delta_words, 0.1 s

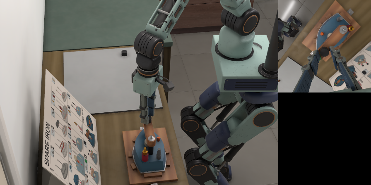R 34 1041 1061, 1 100 -1, -44 -1 -90, 33. Base. Camera 1988, 0 66 75, 100 -1 0

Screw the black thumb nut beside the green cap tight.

R right 0 ccw 25 B500500500
